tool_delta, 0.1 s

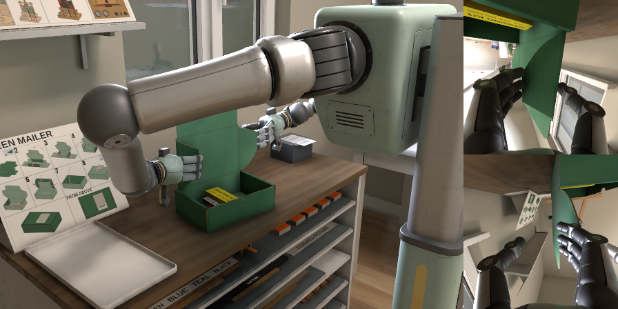R 40 440 1400, -80 17 -57, 58 0 -82, 53, tips 0 -36 145, 23 34 147, 0 35 146, -23 39 147. L -130 445 1183, 38 18 91, -92 0 39, 54, tips 0 36 145, 23 -34 146, 0 -35 147, -23 -40 147. Base. Camera 1382, 0 34 94, 100 1 0

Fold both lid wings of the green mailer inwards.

R496505523481500497496t500502500i500498500m500497500r500496500 L496496522519500503498t500499500i500500501m500501500r500500499 B500500500
